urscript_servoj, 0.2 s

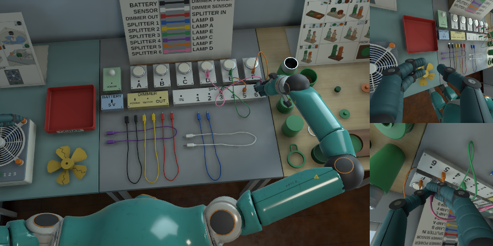R joints 130 105 -117 98 -71 44 69, 564 -458 129, 49 17 -86, -50 86 -12, 0, tips 0 -7 144, 12 -1 142, -12 13 147. L joints 64 132 -38 111 -28 60 -92, 433 363 278, 33 -47 -82, -15 -88 44, 20, tips 0 19 145, 12 -18 147, -12 -19 147. Torso joints 392. Base. Camera -19 -120 1270, 37 -3 -93, -8 -100 0
servoj([2.2774, 1.8401, -2.0501, 1.7076, -1.2405, 0.7635, 1.1965]) # right
rq_move(255) # right
set_thumb([0.000, -0.007, 0.144]) # right
set_index([0.012, -0.001, 0.142]) # right
set_middle([-0.012, 0.013, 0.147]) # right
servoj([1.1115, 2.2986, -0.6595, 1.9309, -0.4943, 1.0550, -1.6064]) # left
rq_move(214) # left
set_thumb([0.000, 0.019, 0.145]) # left
set_index([0.012, -0.018, 0.147]) # left
set_middle([-0.012, -0.019, 0.147]) # left
set_torso([0.392])
set_base([0.000, 0.000, 0.0000])

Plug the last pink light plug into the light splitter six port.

servoj([2.1842, 1.8104, -2.0808, 1.7034, -1.2479, 0.5784, 1.1654]) # right
set_thumb([0.000, 0.013, 0.133]) # right
set_index([0.012, -0.010, 0.138]) # right
set_middle([-0.012, -0.011, 0.136]) # right
set_thumb([0.000, 0.019, 0.146]) # left
